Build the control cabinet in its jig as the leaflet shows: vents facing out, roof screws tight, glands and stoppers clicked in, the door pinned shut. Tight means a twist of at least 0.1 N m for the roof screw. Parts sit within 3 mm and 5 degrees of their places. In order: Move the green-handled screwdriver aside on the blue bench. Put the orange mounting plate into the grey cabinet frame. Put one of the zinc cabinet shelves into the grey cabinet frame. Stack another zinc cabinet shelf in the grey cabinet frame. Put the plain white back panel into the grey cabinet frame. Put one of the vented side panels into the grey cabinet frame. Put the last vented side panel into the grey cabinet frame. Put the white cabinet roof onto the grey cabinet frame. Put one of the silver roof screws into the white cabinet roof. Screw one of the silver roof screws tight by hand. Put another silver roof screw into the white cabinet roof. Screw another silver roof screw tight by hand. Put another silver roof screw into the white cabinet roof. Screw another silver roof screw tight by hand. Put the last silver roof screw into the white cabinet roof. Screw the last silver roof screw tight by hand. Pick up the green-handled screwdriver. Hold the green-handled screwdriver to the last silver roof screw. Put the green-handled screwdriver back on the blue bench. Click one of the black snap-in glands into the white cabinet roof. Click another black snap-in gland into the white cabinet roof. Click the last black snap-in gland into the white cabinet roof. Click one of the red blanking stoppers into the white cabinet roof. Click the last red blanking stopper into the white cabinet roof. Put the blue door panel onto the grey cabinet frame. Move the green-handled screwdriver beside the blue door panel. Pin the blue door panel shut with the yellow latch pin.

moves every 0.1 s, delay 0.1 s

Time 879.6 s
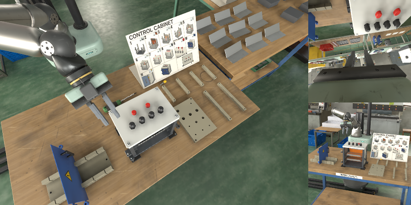C561 R473605291553563443580486559028e355567349

R525505490499498486500e511496501
R526505492500496485500e512496501
R525505495502494484500e512496502
R523506498503493485500e513496502
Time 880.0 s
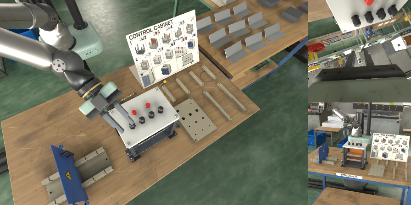C561 R484607287568550446572469562028e360565350

R521506502504491486500e513495503
R519507507506489487500e514495503
R514509509507487489500e513496503
R509511510508486491500e514496503
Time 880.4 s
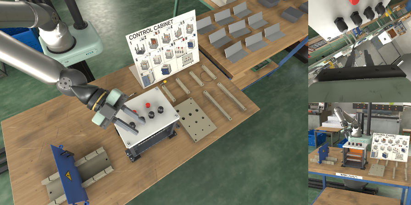C561 R494610289586536463551449569028e367563351

R502514508508485495500e515497503
R494517499505485500500e517499502
R483523489501484507500e519501501
R473528481499485514500e521503500
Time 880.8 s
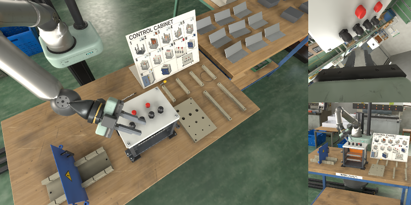C561 R493617289592536484536443574028e372562352

R465530478498487519500e521504500
R457530479499489523500e520505501
R451527481500491527500e519504501
R441526479501495530500e517504501
